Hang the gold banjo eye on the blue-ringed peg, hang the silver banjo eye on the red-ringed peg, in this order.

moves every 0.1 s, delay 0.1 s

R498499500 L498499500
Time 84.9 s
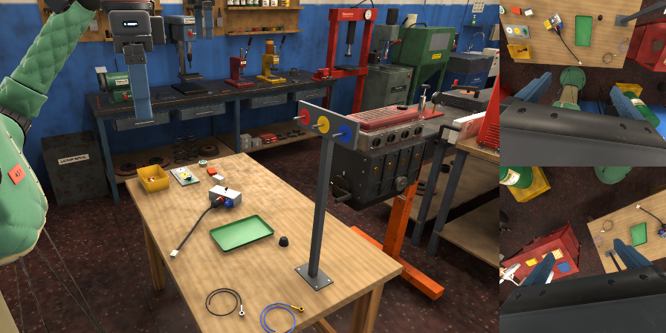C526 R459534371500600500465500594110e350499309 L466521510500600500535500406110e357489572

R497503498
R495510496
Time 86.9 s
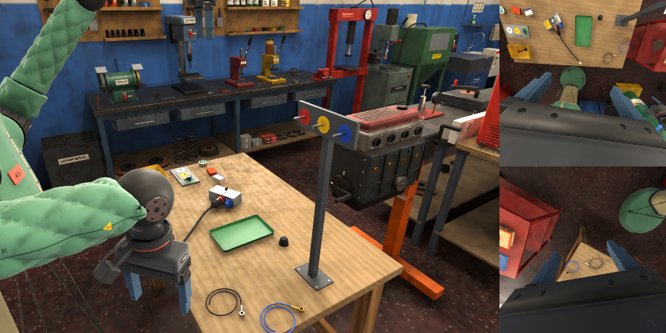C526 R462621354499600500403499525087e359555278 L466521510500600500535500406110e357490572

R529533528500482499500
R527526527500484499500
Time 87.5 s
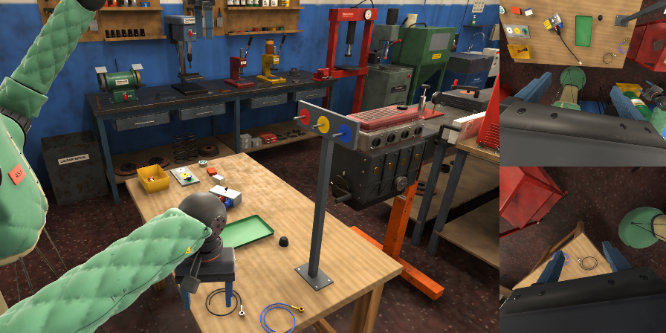C526 R480639371500600501401500490072e387595282 L466521510500600500535500406110e356489572

R533520535499482500500
R535522537499481500493 L498498501
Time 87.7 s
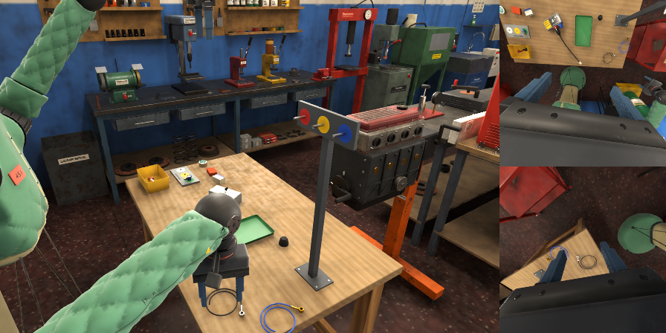C526 R486643377500600500403500477064e396609288 L466521510500600500535500406110e356490572

R536522538500480499500
R536523539500480499492e540532542
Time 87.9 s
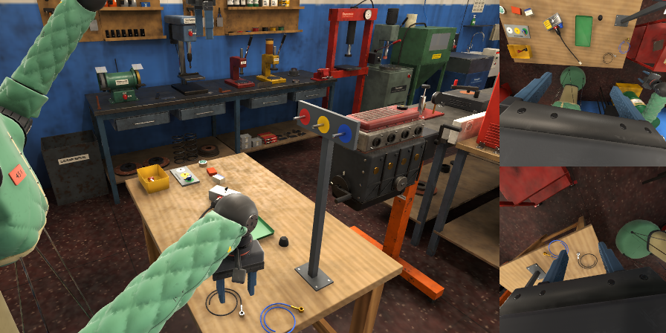C526 R494648385499600500407499464057e406621296 L466521510500600500535500406110e356489572

R536523538500480499500e539514539
R536521537500480499493e537511539
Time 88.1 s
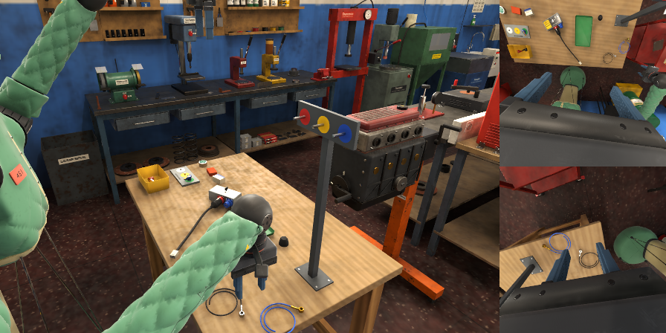C526 R502653393499600500413499451049e413629305 L466521510500600500535500406110e356489572

R536522537500481499500e535517542 L497499501
R537522537500481499492
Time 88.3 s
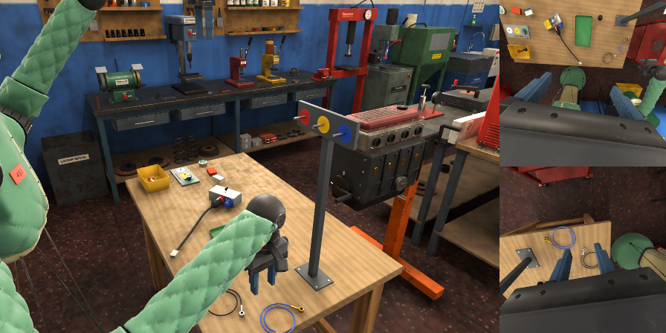C526 R510658400499600500421499439042e421630312 L466521510500600500535500406110e356489572

R537523537500480499500
R536524536500480499500
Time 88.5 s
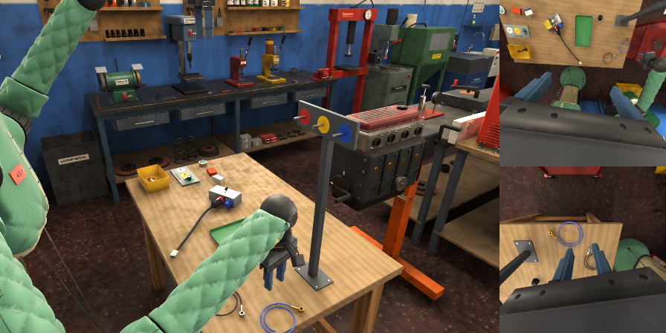C526 R518663408499600500430499429034e427634321 L466521510500600500535500406110e356489572

R535527536500480499500
R532531532500482499500
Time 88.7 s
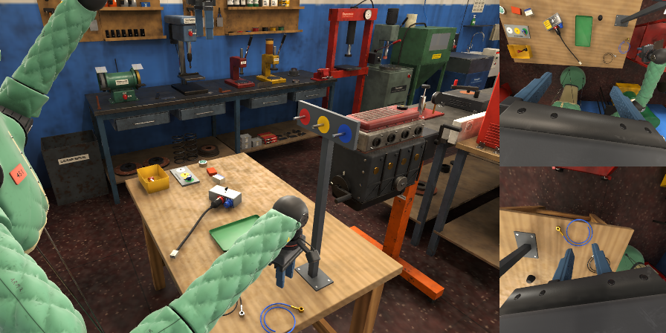C526 R525668416499600500441499419034e433637329 L466521510500600500535500406110e356489572

R529538528500483499500
R523544522500487498500
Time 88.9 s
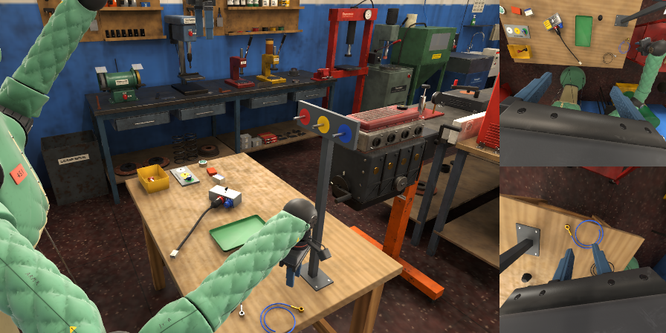C526 R532676422499600500452499412034e438639338 L466521510500600500535500406110e356489572

R517550517501490498500
R511551510500494499500
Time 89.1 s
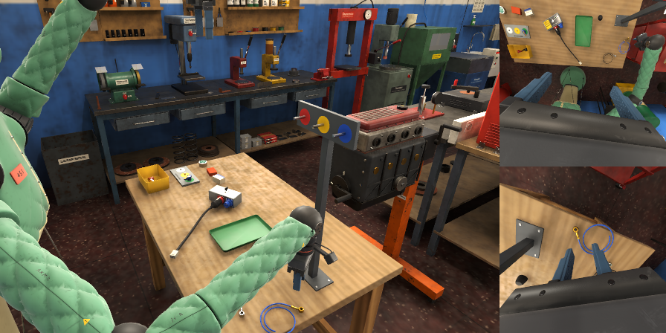C526 R536683426499600500458499409034e440642345 L466521510500600500535500406110e356489572

R506549505
R502542501
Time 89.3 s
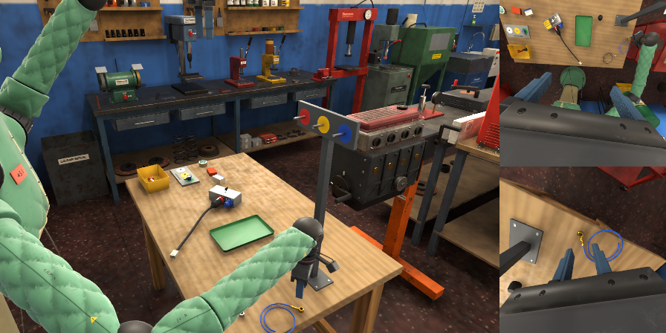C526 R539696429499600500464499407034e441646348 L466521510500600500535500406110e356489572

R499531500
R499518500
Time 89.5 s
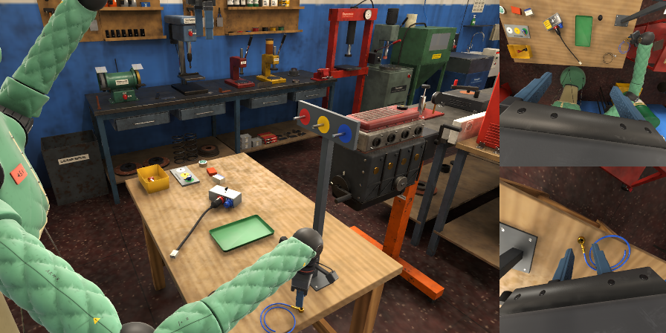C526 R539705429499600500464499407034e440649350 L466521510500600500535500406110e356489572

R499510499
R499505499
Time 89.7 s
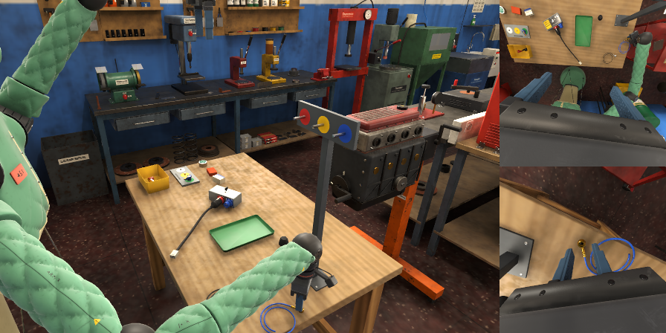C526 R539707430499600500463499407034e440651351 L466521510500600500535500406110e356489572

hold
hold
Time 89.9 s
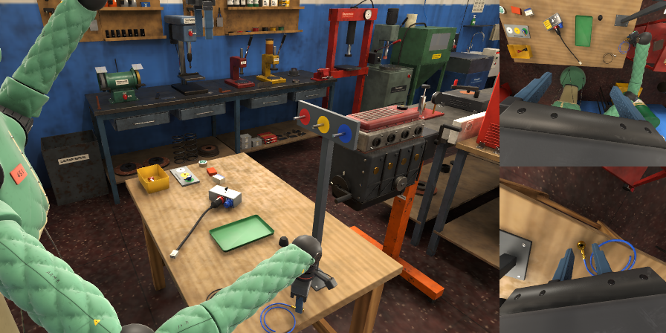C526 R539709429500600500463500407034e439651351 L466521510500600500535500406110e356489572

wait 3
R498496501
hold
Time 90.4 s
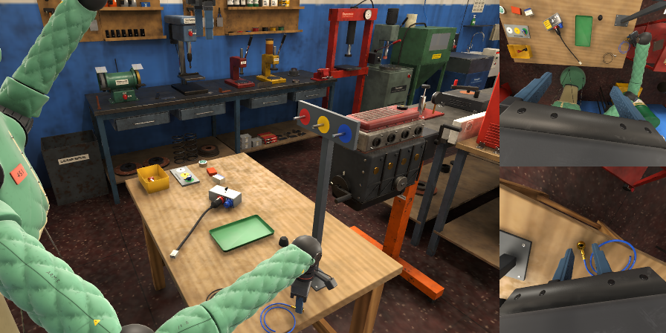C526 R539709429500600500463500407034e439651351 L466521510500600500535500406110e356489572

R498496501
hold
